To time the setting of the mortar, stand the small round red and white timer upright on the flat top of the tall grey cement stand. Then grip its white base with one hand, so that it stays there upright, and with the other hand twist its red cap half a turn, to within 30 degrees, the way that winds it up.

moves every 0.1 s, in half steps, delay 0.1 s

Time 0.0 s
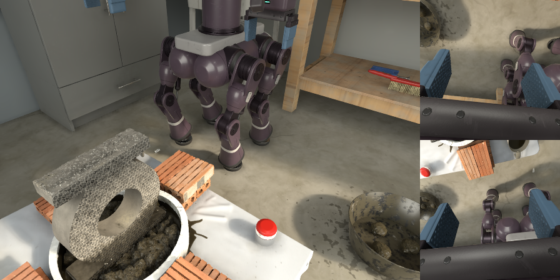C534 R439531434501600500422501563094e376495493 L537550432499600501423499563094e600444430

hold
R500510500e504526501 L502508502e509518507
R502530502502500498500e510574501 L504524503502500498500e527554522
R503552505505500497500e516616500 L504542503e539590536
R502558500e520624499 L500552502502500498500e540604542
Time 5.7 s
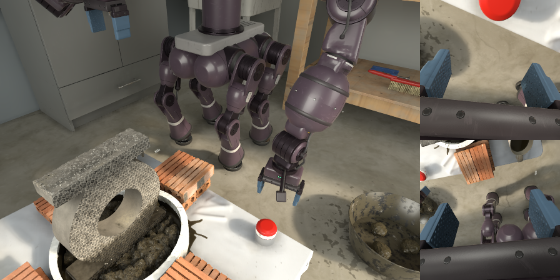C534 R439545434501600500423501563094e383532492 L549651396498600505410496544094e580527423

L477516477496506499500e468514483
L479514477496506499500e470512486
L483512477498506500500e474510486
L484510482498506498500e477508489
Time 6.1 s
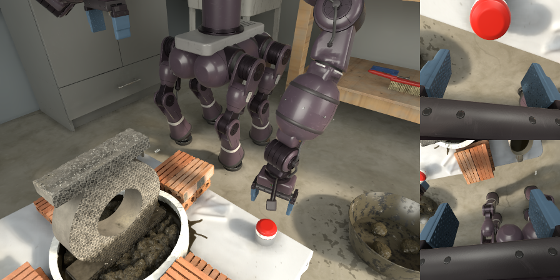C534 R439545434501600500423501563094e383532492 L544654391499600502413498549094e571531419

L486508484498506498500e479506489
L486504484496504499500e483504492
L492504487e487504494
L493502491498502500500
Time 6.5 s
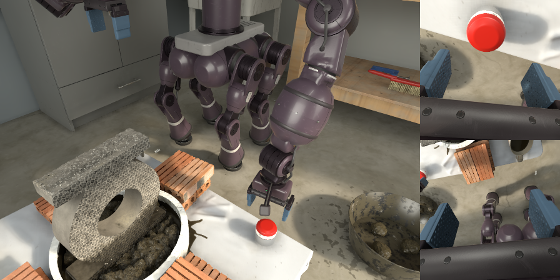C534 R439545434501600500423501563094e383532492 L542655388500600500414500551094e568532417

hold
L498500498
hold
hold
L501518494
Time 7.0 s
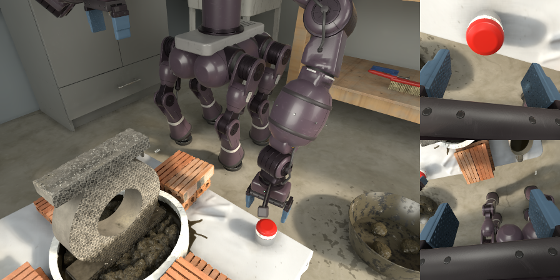C534 R439545434501600500423501563094e383532492 L541656387500600500414500552094e567532417

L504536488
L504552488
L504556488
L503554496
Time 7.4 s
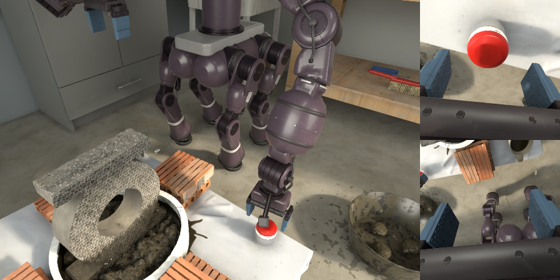C534 R439545434501600500423501563094e383532492 L542664385500600500414500552094e563539420

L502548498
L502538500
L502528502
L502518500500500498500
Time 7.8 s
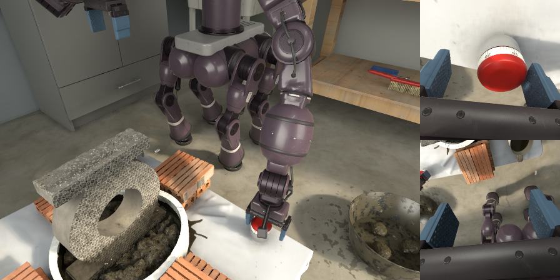C534 R439545434501600500423501563094e383532492 L542673384499600500414500552094e553551426

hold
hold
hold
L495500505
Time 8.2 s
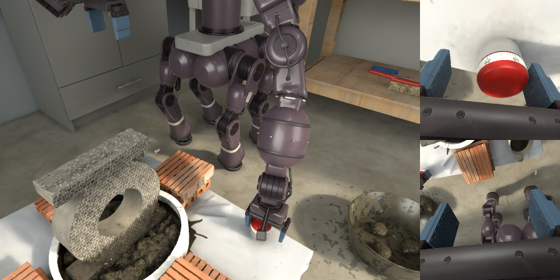C534 R439545434501600500423501563094e383532492 L542674384500600500415499552094e549553428

L486500512
L484500514
L488500512
L493500507
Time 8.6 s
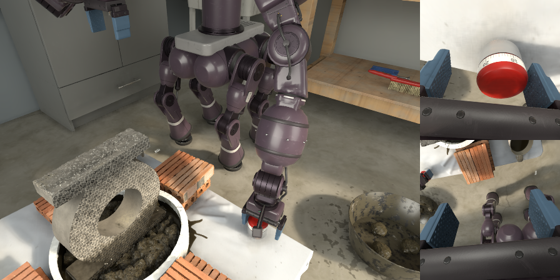C534 R439545434501600500423501563094e383532492 L539674386500600500414500552094e550552427

hold
hold
hold
L495500507
L490500513
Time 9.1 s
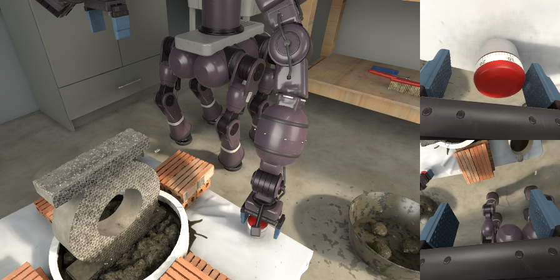C534 R439545434501600500423501563094e383532492 L538674387500600500414500552094e551552427

L490500513
L491500509
L495500505
hold
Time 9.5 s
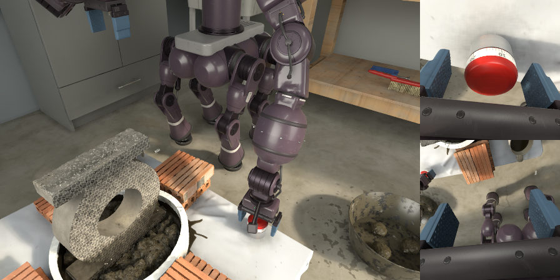C534 R439545434501600500423501563094e383532492 L537674390500600500414500552094e552551426

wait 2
L500500500500500500460
L500500500500500500460
L500500500500500500460
hold
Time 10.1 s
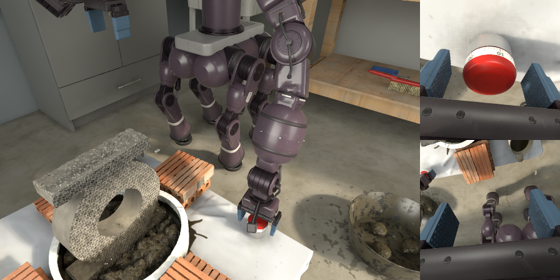C534 R439545434501600500423501563094e383532492 L536674390500600500414500552093e552551426

L500500500500500500460
L500500500500500500460
L498500500500500500460
L498500500500500500490
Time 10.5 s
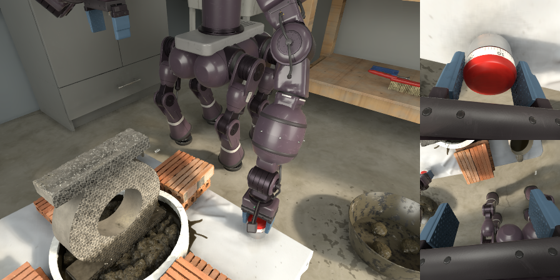C534 R439545434501600500423501563094e383532492 L537674390500600500414500552061e552551426

R499506496494496499500e490494503 L498486500500500500490e512480484
R497514490486490500500e473484506 L500460498500500500490e535452467
R494522483478484499500e458472510 L501430496
R495526479472480498500e453470516 L500410500500500500500
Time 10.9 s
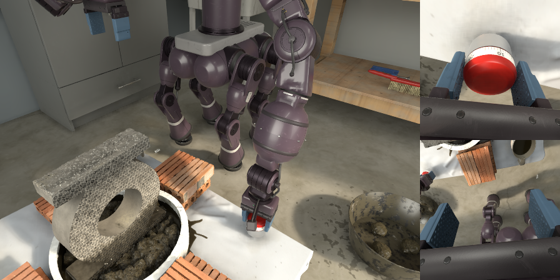C534 R439547433501600495421503561094e381531492 L536671390500600500414500552061e555547423

R495530477468478495500e460488523 L500398500
R495532475466478495500 L500392498
R495534475466478497500 L500388498
R495532477468476497500 L498386498500502502500
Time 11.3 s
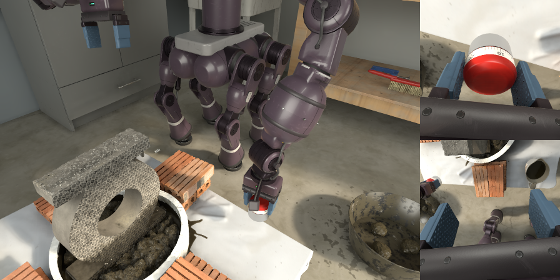C534 R438553428505596474413517545094e373528496 L536651390501600500414501552061e568528413

R497530477468476497500 L496388499
R495530477466478497500 L488390498
R495530477466478495500 L474392498
R495530477466478495500 L462394499
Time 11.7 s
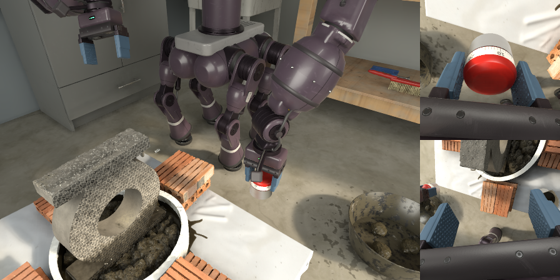C534 R437559423513588453407527525094e369532504 L535627390500600500415500552061e576507408

R497530477468476497500 L448400499
R497528477468476497500 L434410499
R495528477466478497500e492512531 L419422499
R495530479466478497500 L411432499e476486482
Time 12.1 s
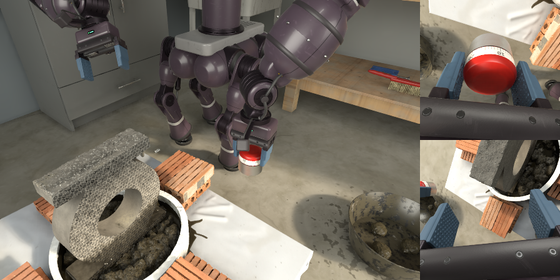C534 R437565418524574437405532501094e367536511 L525606390500600500415500552061e576492405

R497530479466478497500 L407440501
R497530479468478495500 L403446500
R497528479468478495500 L401448500
R497526479466478497500 L399448502500502500500
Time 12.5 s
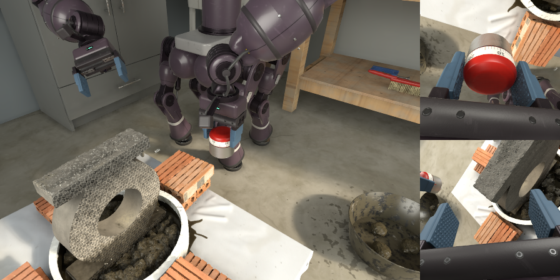C534 R436572414537557426408532478094e366539516 L506593390500600500415500552061e571492402

R497528481466478497500 L399450502
R497526481468476497500 L401452500
R497526481468476497500 L399458500
R497526481468478497500 L395470501
